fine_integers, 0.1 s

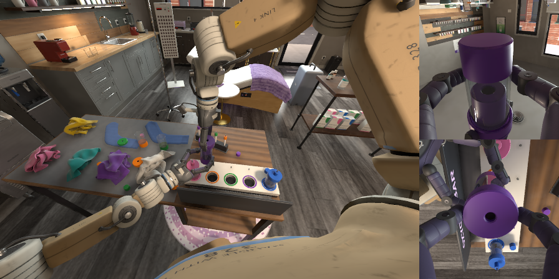R 403 -135 1153, -2 1 -100, 83 -55 -2, 51, tips 0 -33 146, 0 35 146. L 404 -131 1082, 35 -94 0, 94 35 0, 42, tips 0 28 145, 0 -31 145. Base. Head -22 46. Camera 79 -10 1513, 65 -27 -71, -38 -93 1
40257,-13479,115280,-27504,-14757,100,5098,0,-3283,14552,0,3475,14635,40383,-13115,108172,9401,13561,-9407,4174,0,2784,14541,0,-3050,14527,0,0,0,-3848,8011

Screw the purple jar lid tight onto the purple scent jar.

40316,-13490,115315,-29825,-9161,205,3600,0,-277,13495,0,-938,12842,40386,-13107,108159,9403,13559,-9404,2676,0,-107,13441,0,1057,12631,-16,-9,-2,-3841,8013
